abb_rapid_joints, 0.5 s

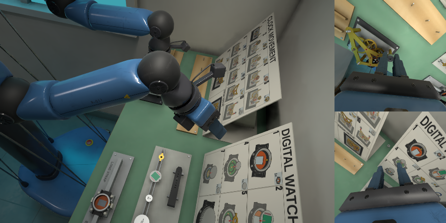R joints 4 12 103 0 -77 140, 630 -253 1078, 61 -4 -79, 45 -80 39, 38. L joints -25 19 79 0 -98 -148, 510 21 957, 0 0 -100, 12 -99 0, 19. Torso joints 840. Base. Camera 478 -520 1520, 8 58 -81, 100 -6 5
T_ROB_R: MoveAbsJ [4.0,11.8,102.8,0.3,-76.8,140.2], vmax, fine, tool0;
T_ROB_R: g_MoveTo 38.2;
T_ROB_L: MoveAbsJ [-24.6,18.8,79.3,-0.3,-98.0,-148.3], vmax, fine, tool0;
T_ROB_L: g_MoveTo 18.6;
Set_torso [839.8];
Set_base [0.0,0.0,0.0];

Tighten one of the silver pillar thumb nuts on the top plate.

T_ROB_R: MoveAbsJ [4.0,11.8,102.8,0.2,-76.9,140.3], vmax, fine, tool0;
T_ROB_L: MoveAbsJ [-24.4,18.8,79.0,0.0,-97.9,-167.0], vmax, fine, tool0;
T_ROB_L: g_MoveTo 33.6;
